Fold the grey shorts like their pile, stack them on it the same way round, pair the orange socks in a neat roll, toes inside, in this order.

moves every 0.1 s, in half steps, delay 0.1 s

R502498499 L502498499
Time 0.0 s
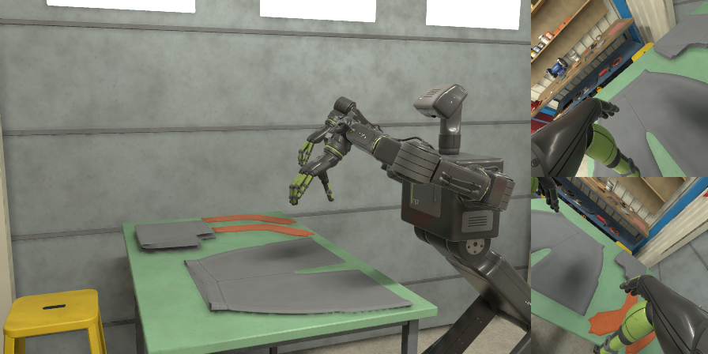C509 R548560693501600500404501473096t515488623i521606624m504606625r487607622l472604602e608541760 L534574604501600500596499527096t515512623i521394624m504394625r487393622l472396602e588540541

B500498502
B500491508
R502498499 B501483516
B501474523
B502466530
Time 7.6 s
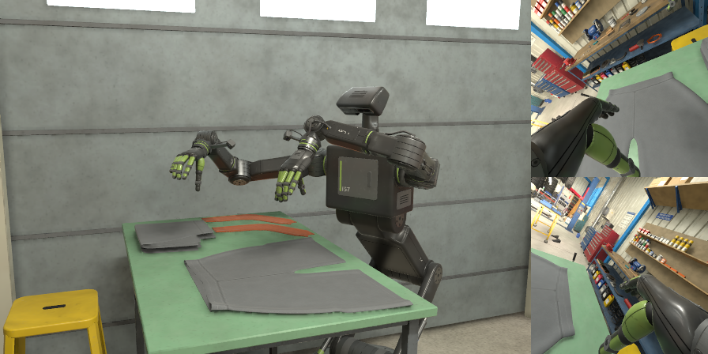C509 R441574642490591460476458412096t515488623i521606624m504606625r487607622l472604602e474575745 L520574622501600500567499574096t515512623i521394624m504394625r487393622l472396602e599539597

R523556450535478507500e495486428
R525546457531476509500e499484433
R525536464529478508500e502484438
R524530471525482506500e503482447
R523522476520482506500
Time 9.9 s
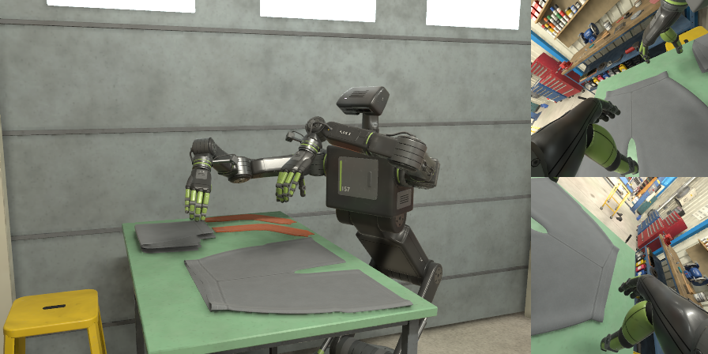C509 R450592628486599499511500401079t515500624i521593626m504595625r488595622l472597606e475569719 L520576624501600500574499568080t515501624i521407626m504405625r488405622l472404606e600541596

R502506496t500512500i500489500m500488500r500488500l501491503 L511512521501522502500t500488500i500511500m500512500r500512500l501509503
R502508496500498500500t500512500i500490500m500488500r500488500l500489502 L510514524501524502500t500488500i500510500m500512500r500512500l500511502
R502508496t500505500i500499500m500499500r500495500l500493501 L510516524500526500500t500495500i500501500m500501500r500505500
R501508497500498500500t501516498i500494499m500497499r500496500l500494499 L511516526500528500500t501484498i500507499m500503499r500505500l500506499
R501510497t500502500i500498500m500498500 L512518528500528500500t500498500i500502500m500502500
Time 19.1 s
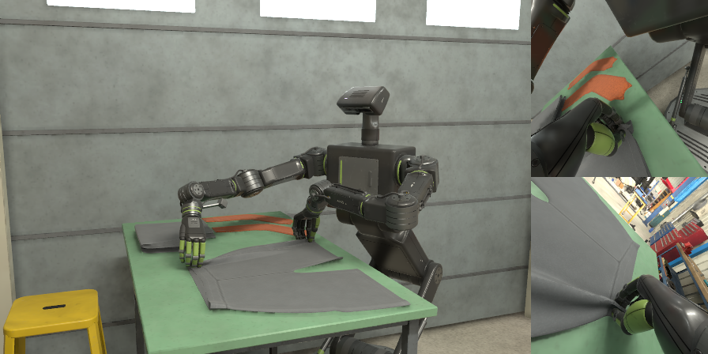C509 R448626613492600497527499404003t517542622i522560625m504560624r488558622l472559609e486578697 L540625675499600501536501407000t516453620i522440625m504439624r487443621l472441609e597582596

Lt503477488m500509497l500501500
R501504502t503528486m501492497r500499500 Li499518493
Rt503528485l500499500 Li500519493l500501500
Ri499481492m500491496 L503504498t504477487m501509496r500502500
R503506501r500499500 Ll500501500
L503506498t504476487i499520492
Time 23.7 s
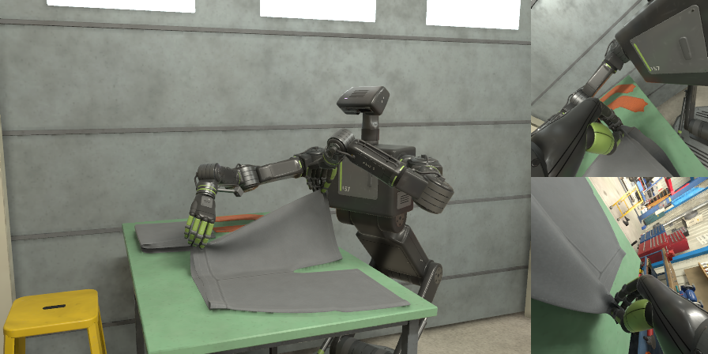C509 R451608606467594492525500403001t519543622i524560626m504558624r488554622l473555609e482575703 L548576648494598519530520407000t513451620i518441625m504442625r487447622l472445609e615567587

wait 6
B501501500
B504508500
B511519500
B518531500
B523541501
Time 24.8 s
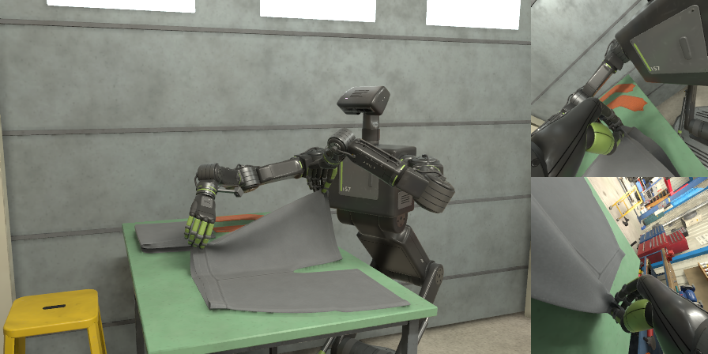C509 R453608601468594491524500403001t519543622i524560626m504558624r488554622l473555609e485575694 L549576643494598519530519407000t513451620i518441625m504442625r487447622l472445609e618567579

B527548501
B530552500
B529552500
B527548500
B523541500
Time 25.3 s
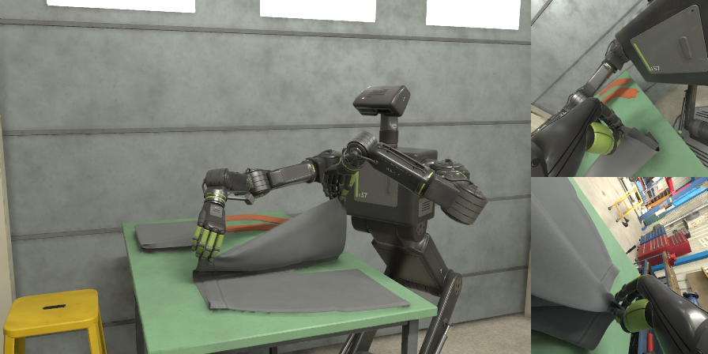C509 R463608570467594492525500403001t519543622i524560626m504558624r488554622l473555609e494575665 L559576612494598520530520407000t513451620i518441625m504442625r487447622l472445609e628567549

B518531500
B511520500
hold
hold
hold
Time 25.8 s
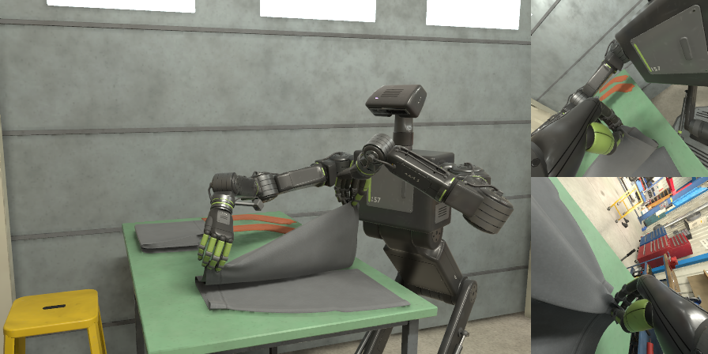C509 R467608557467594492525501403001t519543622i524560626m504558624r488554622l473555609e497575655 L564576599494598520530521407000t513451620i518441625m504442625r487447622l472445609e631567539

hold
hold
hold
hold
hold
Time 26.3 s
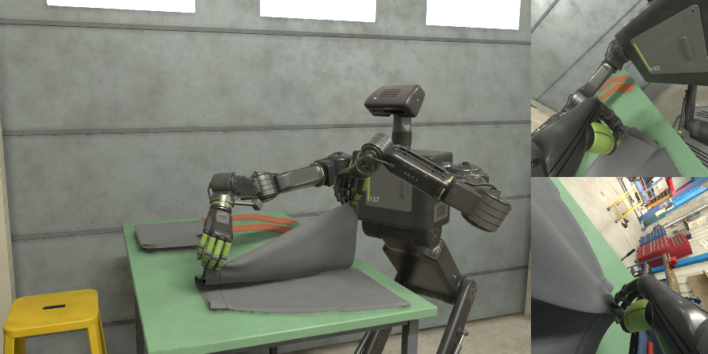C509 R467608558467594492525500403001t519543622i524560626m504558624r488554622l473555609e498575655 L564576600494598519530520407000t513451620i518441625m504442625r487447622l472445609e631567539

hold
hold
hold
hold
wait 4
R503498501501500502500 L505498490503500501500
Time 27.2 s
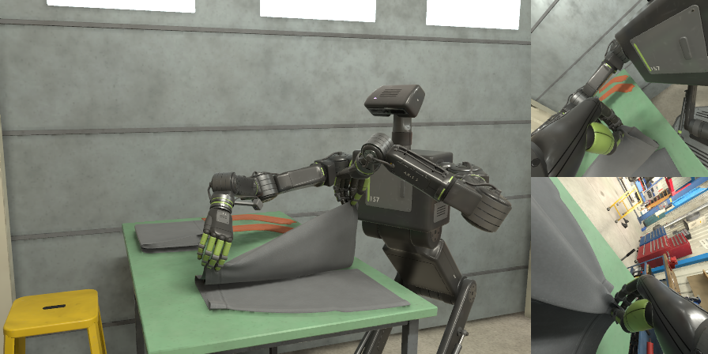C509 R467608558467594492525500403001t519543622i524560626m504558624r488554622l473555609e498575655 L564576600494598519530520407000t513451620i518441625m504442625r487447622l472445609e631567539

R503498501504500502500 L508500479506500501500
R503498498505500504500 L510502470507500503500
R503498498506500506500 L512502467507500503500
R503498498506500506500 L513502464508500502500
R503498498506500506500r500499500 L512504462509500504500
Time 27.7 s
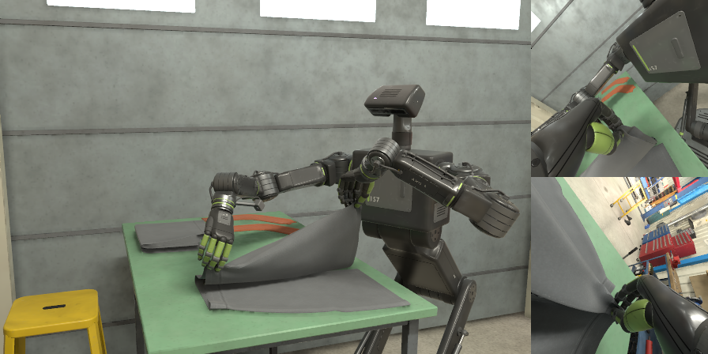C509 R467608558464593496525506403001t519543622i524560626m504558624r488554622l473555609e499573653 L566577592492596526530527408000t513451620i518441625m504442625r487447622l472445609e637571538

R502500499507500507500 L514508461509500504500
R503500498507500507500m501491497 L514510458509500504500
R503500498507500507500 L513512457511500503500
R503502498507500507500 L514514458511500503500
R503502498507500507500 L513516459512500504500
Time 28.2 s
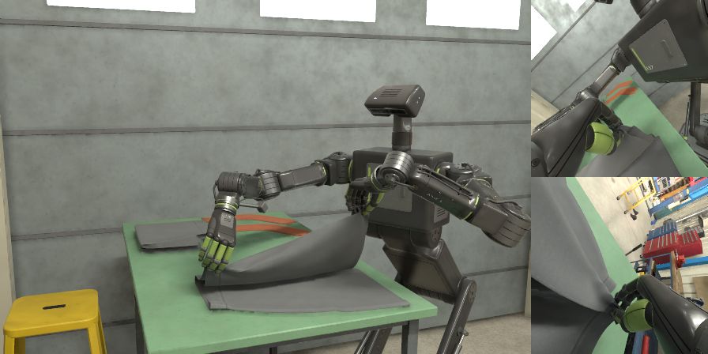C509 R467609557458591502524514404001t519543622i524560626m504558625r488553622l473555609e500572650 L569580581489593535529537412000t513452620i518441625m504442625r487447622l472445609e645577538

R503502498509500506500 L514518458512500504500e524514501
R502504496509500506500t501530484 L514522458511500503500
R502506496509500506500 L514530458509500504500
R502508496509498506500 L514538458509502504500
R503510498508498505500i496478491m500491496r500499500l500499500 L515544460511502503500
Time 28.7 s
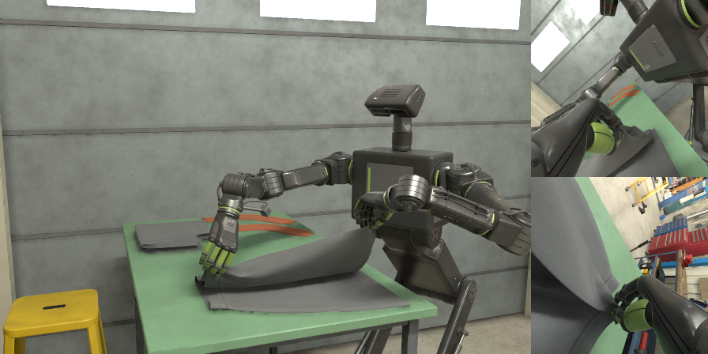C509 R468611556452587509523523405001t519543623i524561626m504558625r488553622l473555609e503571645 L572588569485588546527548416000t513452620i518441625m504442625r487447622l472445609e651583539

R502512496508500505500t501530483 L515548463511500503500
R502514496508500505500 L514552466509500504500
R501512497508498505500m501491496 L513552471509500504500
R501512497508498505500 L510550475508500502500
R501512497506500506500 L508546479507500500500e499516506
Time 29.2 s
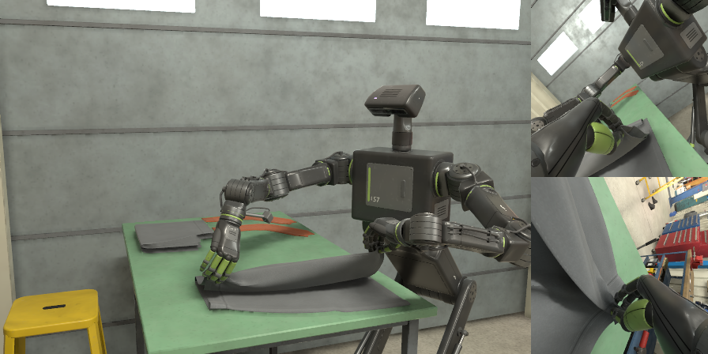C509 R468615554448584515523531408000t520543623i525560626m503557625r488552622l473554609e507570640 L576602560482582554525557422000t513452620i518441625m504442625r487447622l472445609e654590542

R502514499505500504500 L507546481506500501500e499514506
R502514499506500501500 L508546486506500501500e497516507
R500512500 L505544490506500501500e494516506
R500512500503500501500 L505542490504500502500
R500514500506500501500 L504538491504500502500
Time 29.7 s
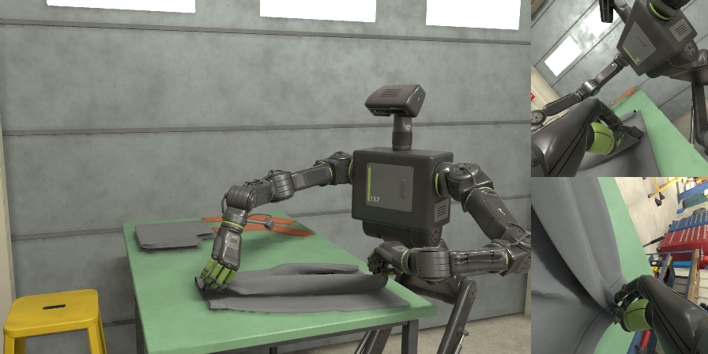C509 R468619553447583519522535409000t520543623i525560626m503557625r488552622l473554609e510571636 L577614556481578559524562425000t513452620i518441625m504442625r487447622l472445609e653594543

R500510500 L503534493
R500508500503500501500 L502530496503500501500
L503516501
L501504502
hold
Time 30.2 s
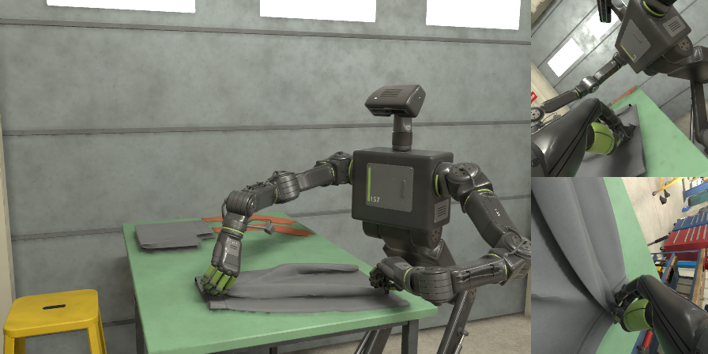C509 R468621552447582521522538410000t520543623i525560626m503557625r488552622l473554609e514571633 L578621554480577561524564427000t513452620i518441625m504442625r487447622l472445609e652597544

hold
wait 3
L499496506
hold
hold
hold
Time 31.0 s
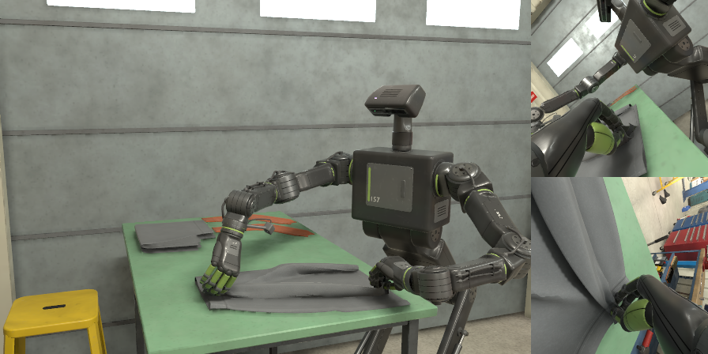C509 R468621552447582521522537410000t520543623i525560626m503557625r488552622l473554609e514571633 L578621554480577561524564427000t513452620i518441625m504442625r487447622l472445609e652597544

R503498501498500501500 L502496499
R503496498497498502500t499523488i495482493m501494497r500502500l500502500 L501496494t505484492i502516494m501506497r500499500l500498500
R503496498495498503500t497506497i496492497m501499499r500506500l499506500 L503494493t503500500i502507498m500501499r500495500l500495500
R503496498495498503500t496491501i498500499m500504500r500508499l500509500 L503494493t502515504i503498500m500496500r500492499l500491500
R503496498497498502500t496485502i500504500m500508501r500508499l500508500 L503492493t502520504i502494500m500493500r500492499l500491500
R502496496497500502500t496486502i500504500r500506500l500506500 L503492493t501518503i501494500m500495500r500494500
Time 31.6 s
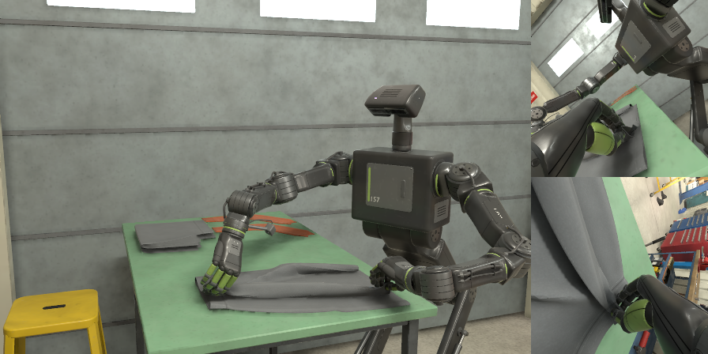C509 R468621551445581518523535409007t517538623i521561625m504560625r488559621l472562609e512572634 L578620552480577561524564427005t515460623i520441625m504440625r487441621l472438609e652596544

R504496495495500503500t498487501i500507500m500508501r500509501l500508500 L503494493t500512501i500493500m500493500r500492500l501493500
R505496497495498503500t500495500i500504500m500504500r500506501l500505500 L501494494t500505500m500496500
R502496499497498502500t500495500i500506500m500506500r500508500l500507500 L502492496t500505500i500494500m500494500r500493500l500493500
R503496498497498502500m500503500r500504500 L502492496i500495500m500496500r500495500
R505496497495500503500t500494500i500506500m500506500r500507500l500507500 L503494493t500506500i500494500m500494500r500494500l500494500
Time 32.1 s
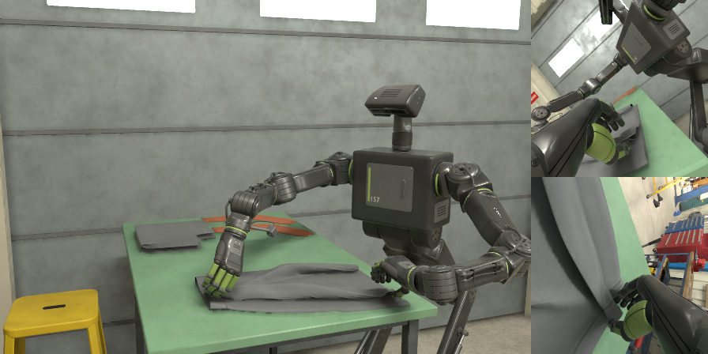C509 R469620549443581514523532408031t515524625i521570626m504570626r488570622l472572609e511572635 L579619550480577561524564427031t515476624i521430625m504430625r487430621l472428609e651596544

R503496498494500501500t501496500i500504500m500503500r500504500l500504500 L503494493r500495500l500495500
R502494496496498500500t501494500i500506500m500507500r500507500l500506500 L503494493t500507500i500494500m500494500r500494500l500494500
R502494496497498502500t500496500i500504500m500504500r500503500l500503500 L503494493t500505500m500495500
R505494497495500503500t500493500i500507500m500507500r500506500l500507500 L502494496t500506500i500494500m500493500r500494500l501495500
R503496498495500503500l501504500 L502494496l500496500
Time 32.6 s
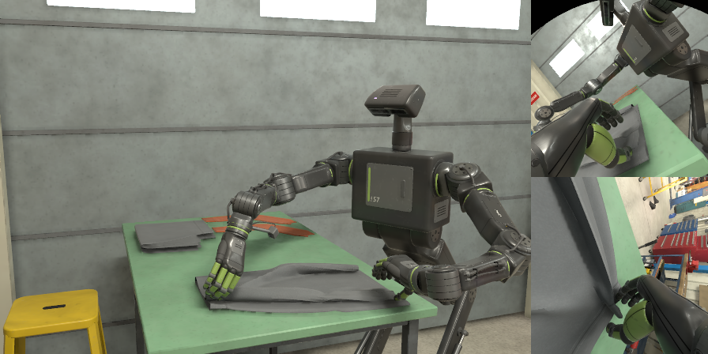C509 R470619547441580510523529407046t515516625i521577626m504578626r488578622l472580609e510573636 L580618547480577561524564427047t515484624i521422625m504422625r487422621l472420609e650595543

Rl500503500 Lt500503500i500497500l500497500
Rl500501500
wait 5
R499498506
hold
hold
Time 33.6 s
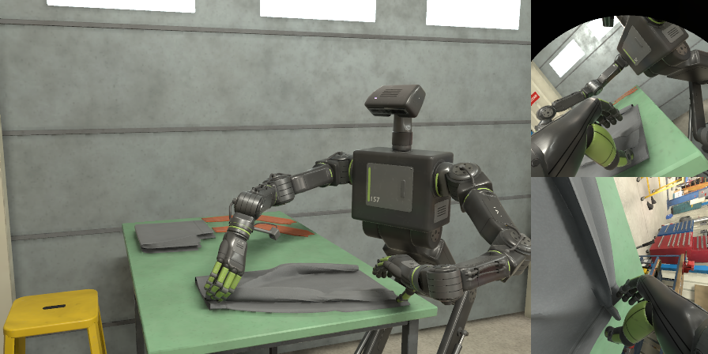C509 R469619547440580509523528407055t515512625i521582626m504582626r488582622l472584609e510573637 L580618547480577561524564427055t515488625i521419625m504418625r487418621l472416609e650595543

hold
R500498504494500499500t500503500i500499500m500499500r500498500l500497500 L500490500497500499500t500501500i500499500r500499500l500499500
R499498506492500498500t500510499i499495499m500497499r500495500l500494500 L498484501496500498500m500499500
R498498508492500498500t500505500i500495500m500495500 L497478502493500497500i500499500l500499500
R498500508489500497500t500503500i500498500m500498500r500495500l500495500 L496478500492500498500t500502500i500499500m500499500r500499500l500499500
